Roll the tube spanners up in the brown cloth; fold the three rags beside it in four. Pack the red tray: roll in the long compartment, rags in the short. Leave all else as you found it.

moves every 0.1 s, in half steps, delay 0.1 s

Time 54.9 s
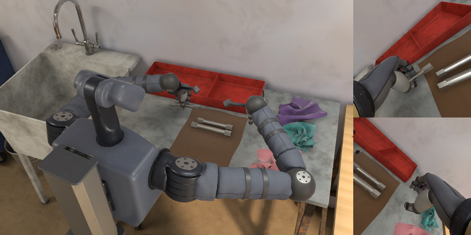C544 R560754517504599516524483596045t515517624i521577626m504577625r487577621l472579610e575722409 L497767552500600500464500407016t515468624i521437625m504437625r488439622l472439610e408731541

L557506464500502500500
L555510464
L552510467500502500500
L550512469
L548514470501502498500
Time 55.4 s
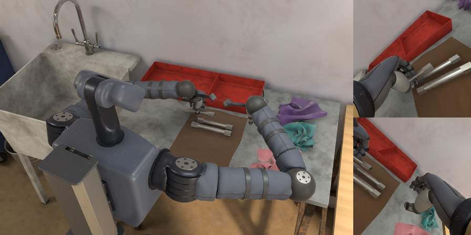C544 R560754517504599516524483596045t515517624i521577626m504577625r487577621l472579610e575722409 L512770542499600499463499407016t515468624i521437625m504437625r488439622l472439610e424732537

L545514473
L541514474500502500500e539498482
L538512476
L532510480
L518506488
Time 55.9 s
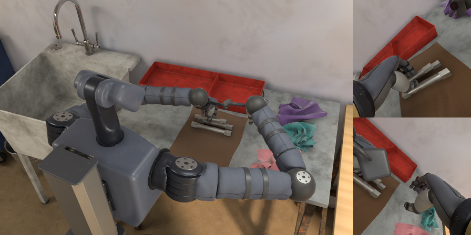C544 R560754517504599516524483596045t515517624i521577626m504577625r487577621l472579610e575722409 L522773536500600500461500408016t515468624i521437625m504437625r488439622l472439610e433733532

hold
hold
hold
L500500500500502500500
hold
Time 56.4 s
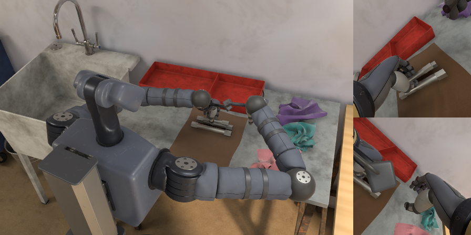C544 R560754517504599516524483596045t515517624i521577626m504577625r487577621l472579610e575722409 L524774535500600500461500408016t515468624i521437625m504437625r488439622l472439610e435733531

L500502500
L500504500500502500500
L500508500500506500500
L500510500500506500500
L500510500500506500500
